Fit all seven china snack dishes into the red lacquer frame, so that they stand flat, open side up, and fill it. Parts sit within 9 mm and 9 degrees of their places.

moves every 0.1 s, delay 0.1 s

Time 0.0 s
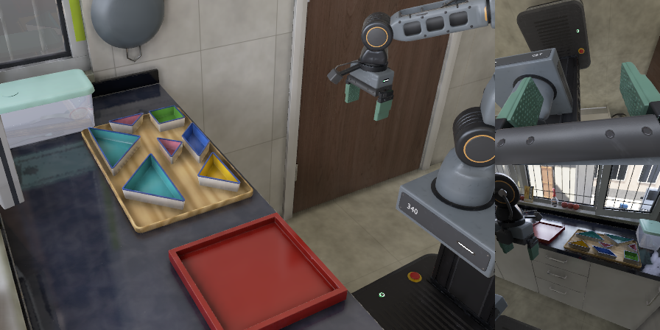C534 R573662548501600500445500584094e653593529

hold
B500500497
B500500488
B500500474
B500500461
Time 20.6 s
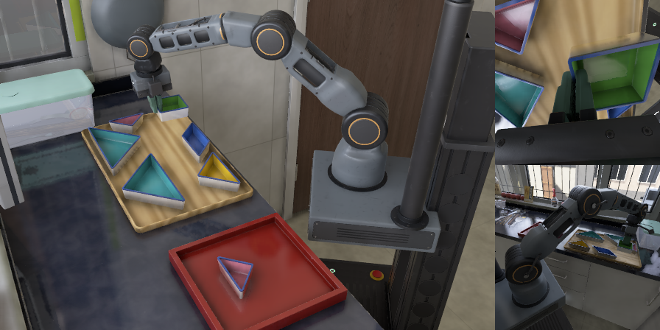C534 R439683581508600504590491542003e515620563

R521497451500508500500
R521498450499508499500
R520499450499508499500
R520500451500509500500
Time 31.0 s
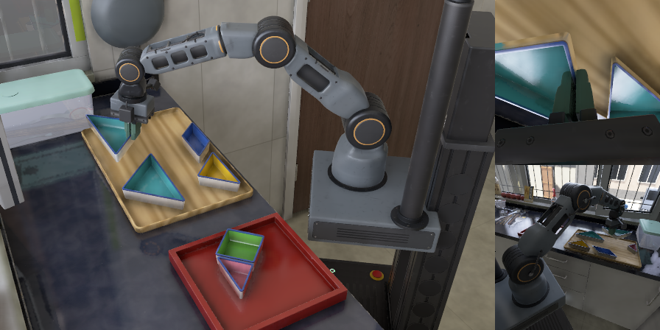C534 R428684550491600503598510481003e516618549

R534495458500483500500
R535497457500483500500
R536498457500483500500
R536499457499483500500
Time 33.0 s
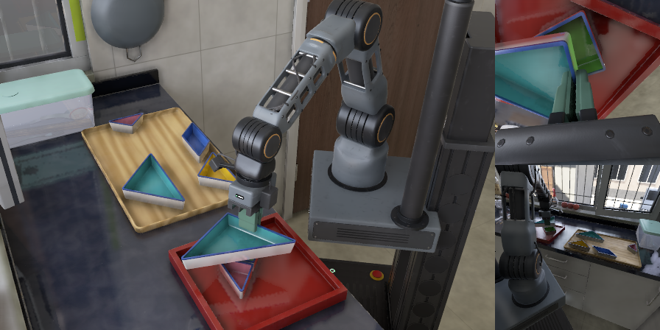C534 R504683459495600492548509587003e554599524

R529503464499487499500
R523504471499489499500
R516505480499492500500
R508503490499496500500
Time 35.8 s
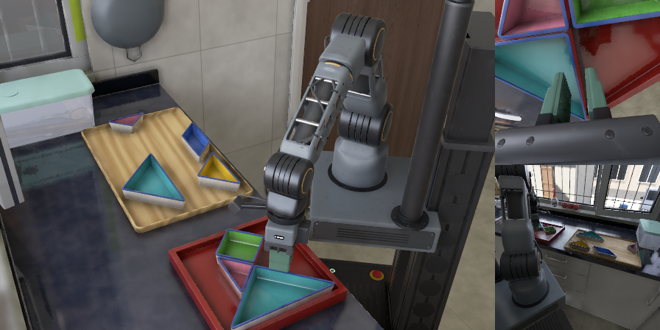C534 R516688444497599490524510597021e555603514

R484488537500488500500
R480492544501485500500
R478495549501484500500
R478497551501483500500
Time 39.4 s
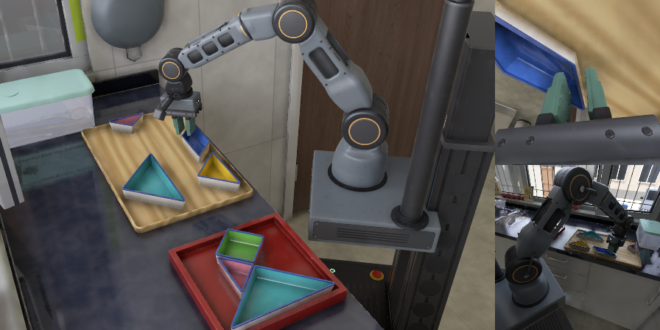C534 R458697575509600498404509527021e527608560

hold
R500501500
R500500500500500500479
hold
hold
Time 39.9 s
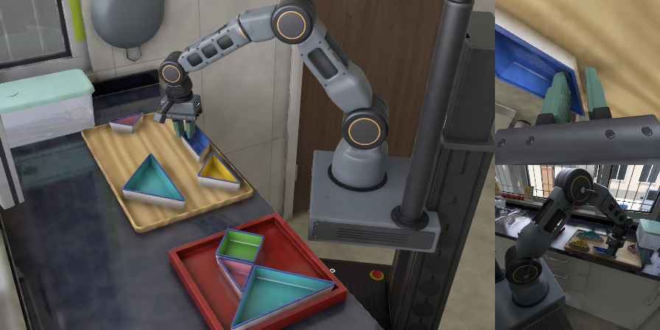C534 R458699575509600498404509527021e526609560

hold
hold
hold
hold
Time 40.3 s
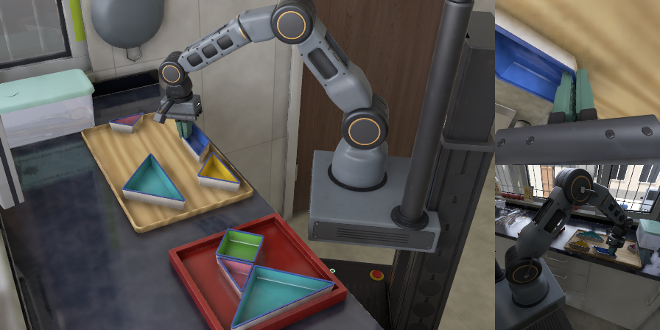C534 R458699575509600498404509527003e526609560

hold
R500493500
R500486500
R500476500
R501471498
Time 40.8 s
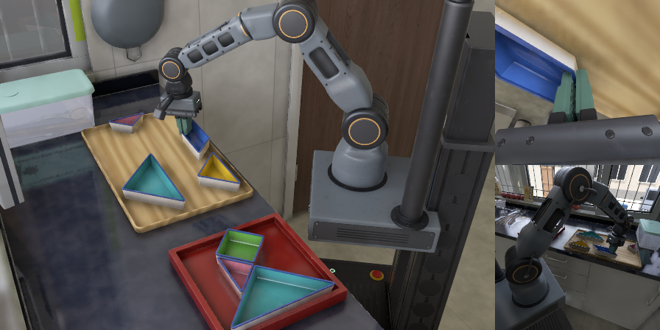C534 R458695575509600498404509527003e527608560

R502473491
R503481481
R505487468
R506489458
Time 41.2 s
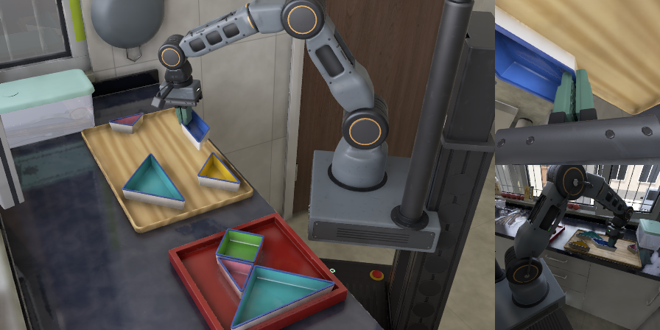C534 R459685570508600498404509527003e532605558

R508492450
R509496445499499500500
R509498443
R509499443
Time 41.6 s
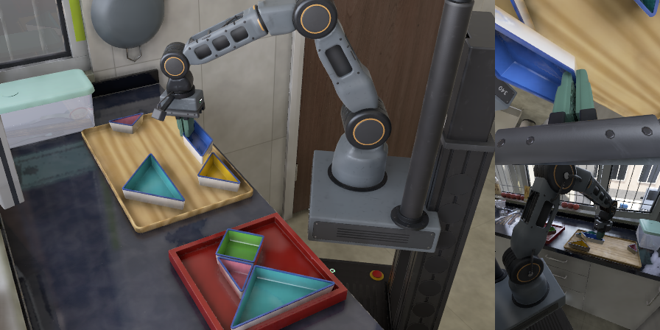C534 R463682548508600498404508526003e537601551

R509499444
R509499444
R509500444
R509500444
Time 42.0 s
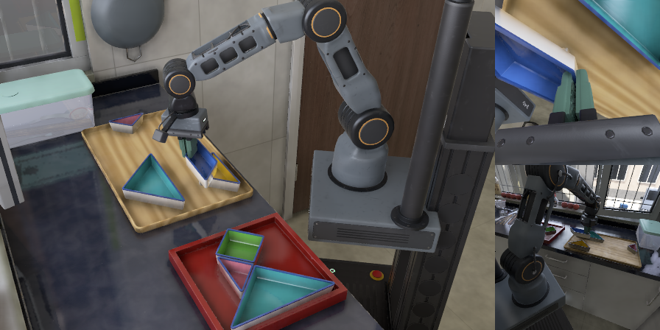C534 R466682524508600498404508526003e539600543

R509500443
R509500444
R509500443
R509500443
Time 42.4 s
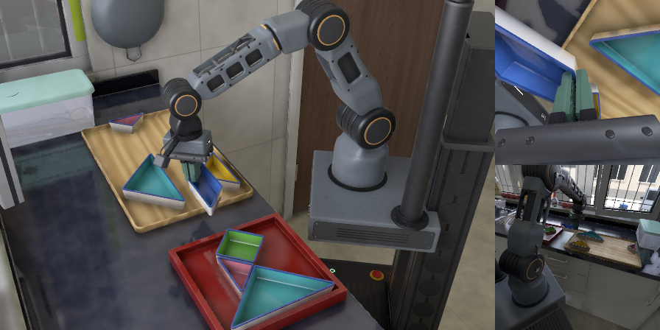C534 R470682500508600498404508526003e539602535

R508499444
R509499443
R509500443
R509501443
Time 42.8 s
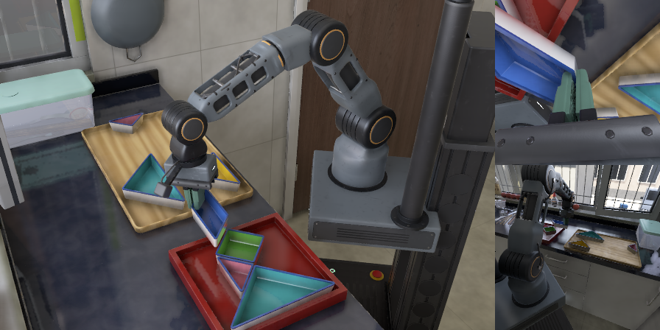C534 R474682476508600498404508526003e537606525

R509502444
R509502444
R508503449
R507504454
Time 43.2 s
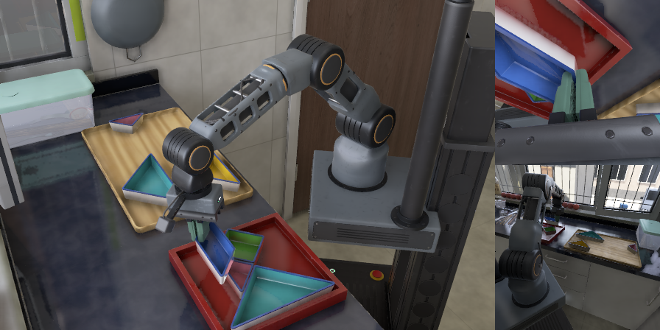C534 R478683452508600498404508526003e534614512

R506505464
R504505475
R501503488
R500501496
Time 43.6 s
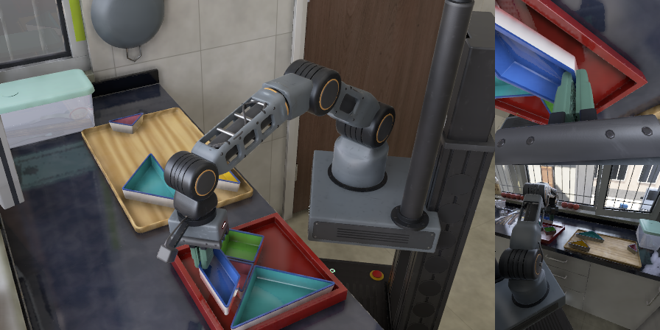C534 R480685438508600498404508526003e532624503

hold
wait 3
R500499501500500499500
hold
hold
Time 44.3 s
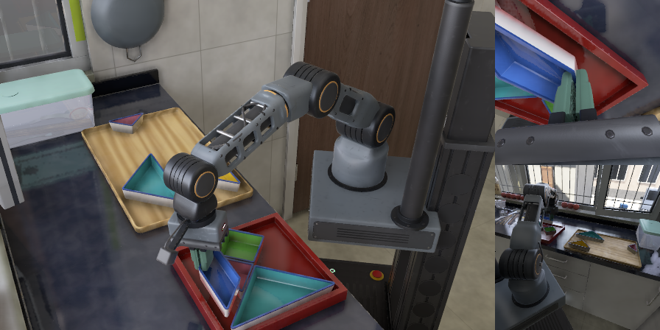C534 R480685438509600498404509526003e532625502

hold
R500505500499501500500
R500511500
R501515500499501500500
R502517500
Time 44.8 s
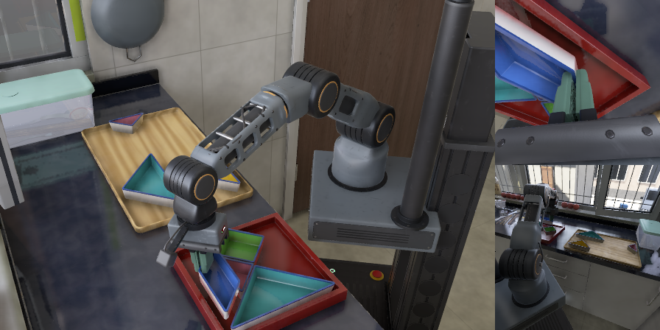C534 R480688438509600497404509527003e532625502

R501515500
R500514499
R499510499
R500507499500500500518
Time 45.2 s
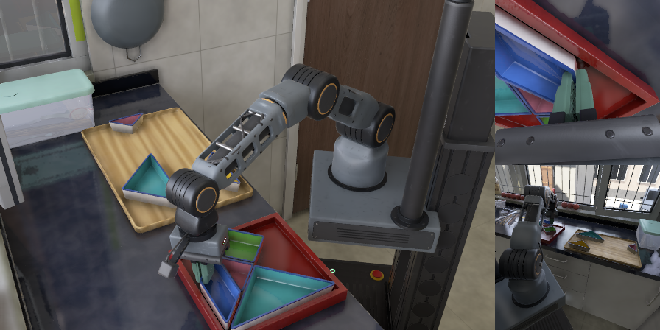C534 R481694438509600497404509528003e531626501

R500503500
hold
hold
hold
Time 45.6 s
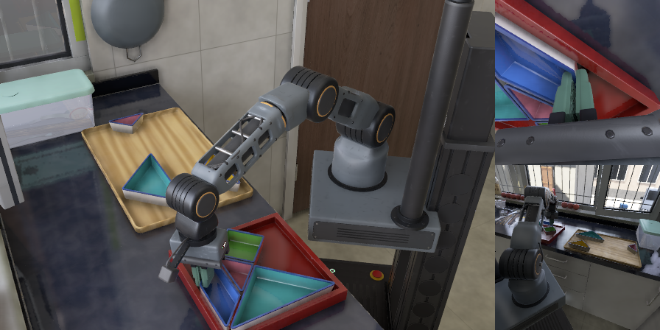C534 R480696438509600497404509528003e531627501

hold
R500500500
hold
hold
hold
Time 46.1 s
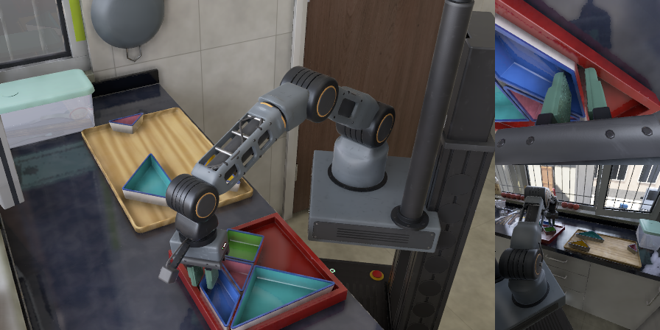C534 R480696438509600497404509528021e531627501

R500489500
R500478502
R500474509
R499479518
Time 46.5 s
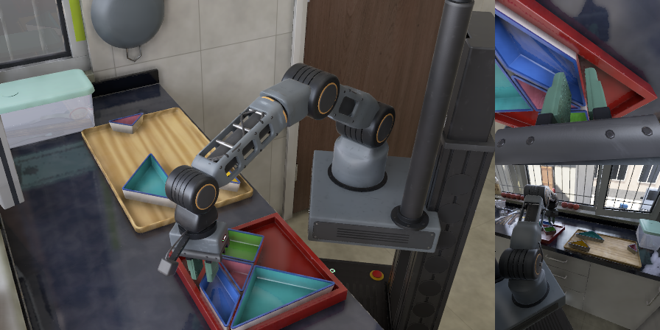C534 R481691438509600497404509528021e532626501

R498484530
R497488539
R496491547
R495495551
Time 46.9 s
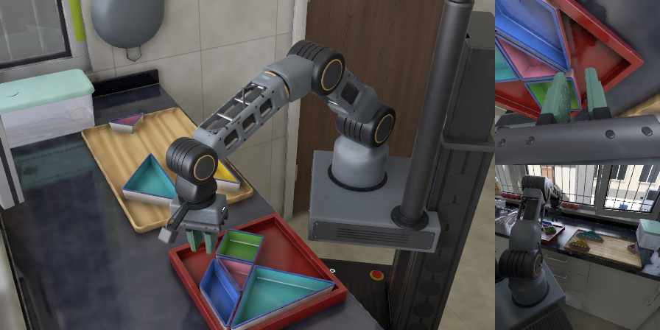C534 R480684452509600497404509528021e534616509

R495497553
R496499553
R496500553
R496500553
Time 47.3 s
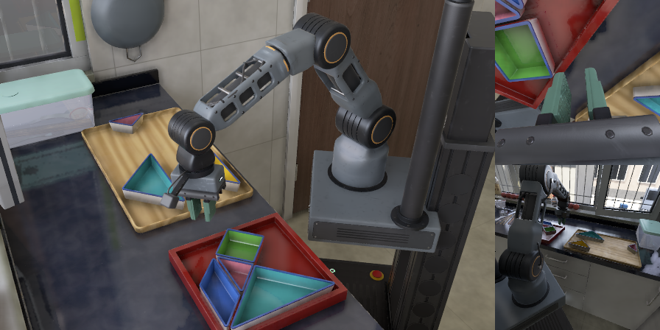C534 R478683474509600496404509528021e538607522

R496500553
R496500552
R495500553501499500500
R495501553
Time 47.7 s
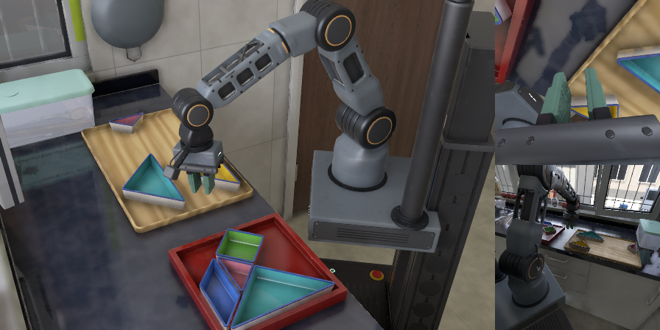C534 R476684497509600496404509527021e541601532

R496502553501500500500
R496504553
R496506548
R496507542
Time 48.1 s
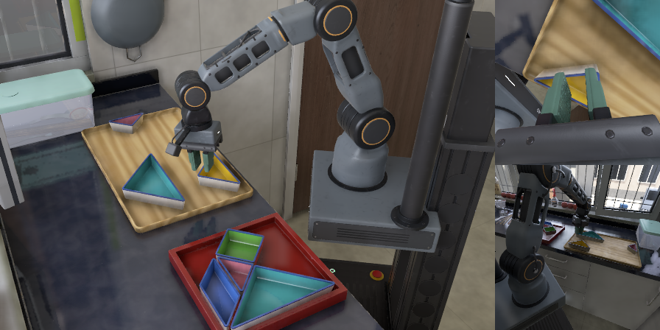C534 R474685519509600497404509527021e543599541

R497508534
R498509524
R499506513
hold
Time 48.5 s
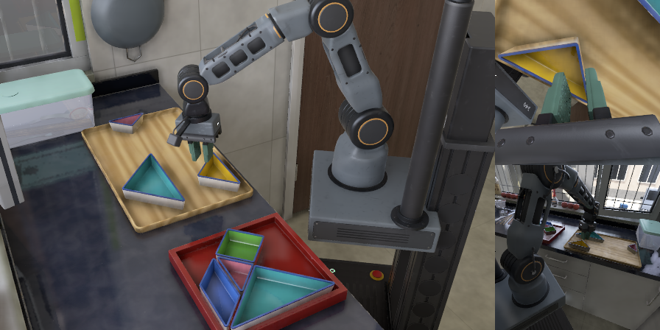C534 R473688532509600497404509527021e543598545

R500500500
hold
hold
hold
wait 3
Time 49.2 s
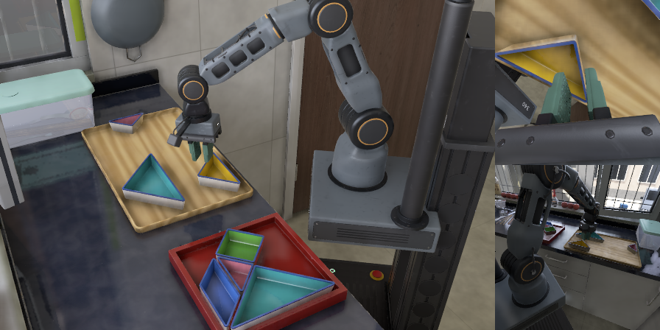C534 R473688532509600497404509527021e543599545

R501509500
R501518500
R500521500
R499518500
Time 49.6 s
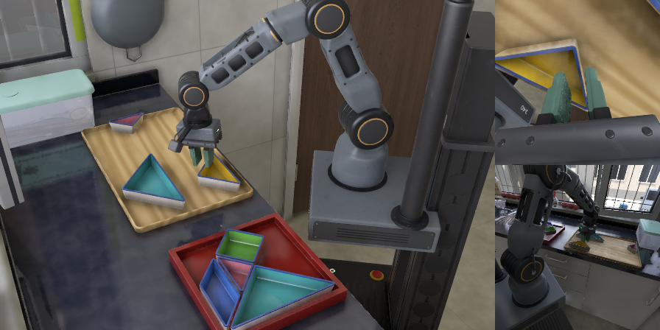C534 R473693532509600497404509527021e541599545

R500513500
R500509500
R500505500
hold
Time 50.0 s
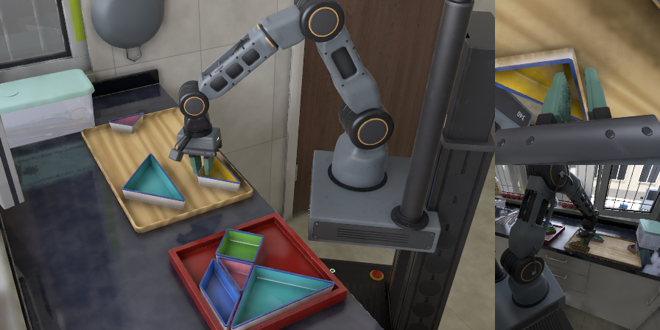C534 R473699532509600497404509527021e538601544

hold
R500499500501500500479
hold
R500500500
hold
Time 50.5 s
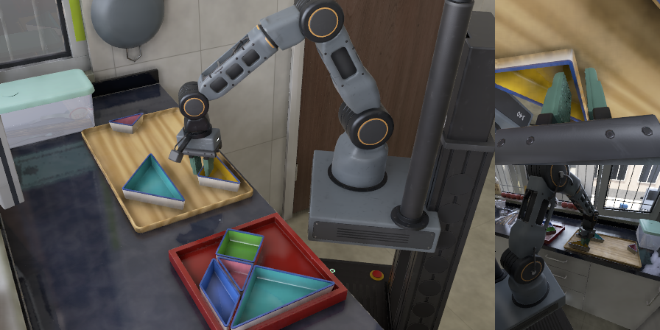C534 R473699532509600498404509527021e538601544

hold
hold
hold
hold
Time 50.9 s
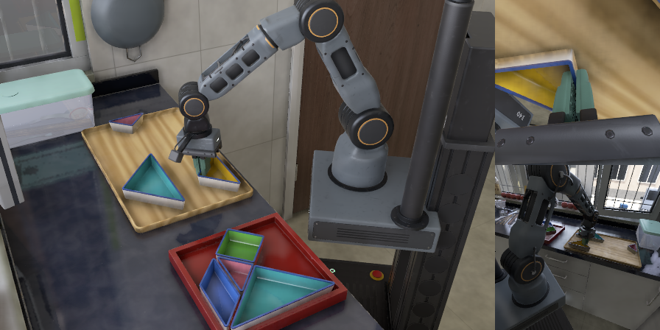C534 R473699532509600498404509527003e538601544

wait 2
R500493500
R500485500
R500476500
R501472499
R500475492500502500500
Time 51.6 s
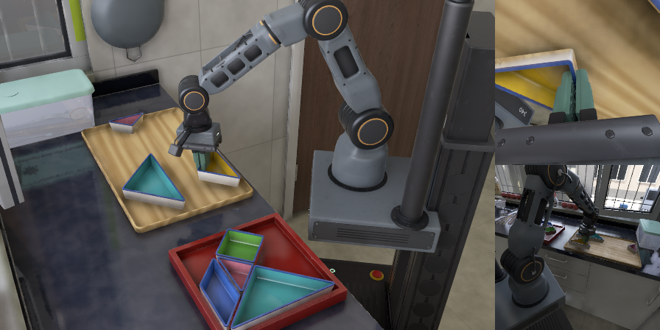C534 R473693532508600498404509527003e541599544

R500480482499506500500
R500486471499509499500
R499489462500512500500
R499493455500514500500
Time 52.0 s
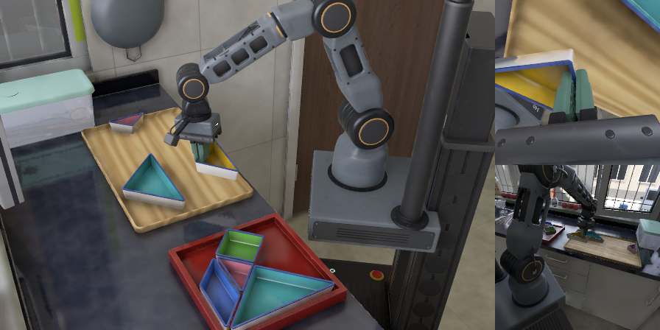C534 R473684525508600497407509534003e544598543

R499496450500516500500
R499498449499516499500
R499499449499516499500
R499500449499516500500
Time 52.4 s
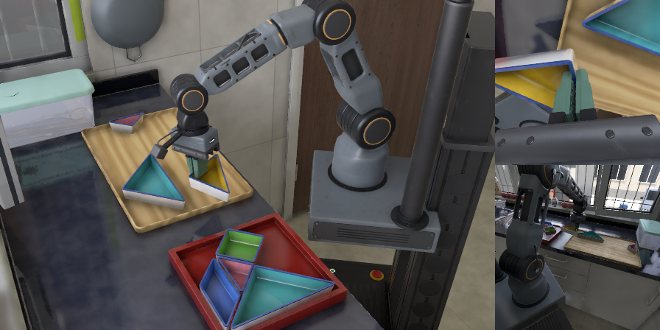C534 R473682505508600496417509554003e541600536

R499501448500517500500
R499502448500517500500
R499502450499516500500
R499503453499514500500
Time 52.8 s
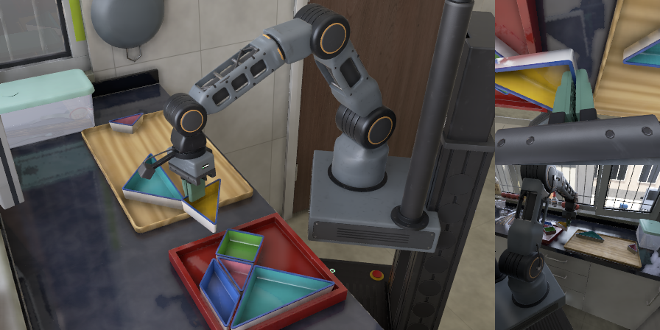C534 R472683483506600495433508573003e537605527

R499504458499513500500
R499505468499511500500
R499505477499508500500
R499503488
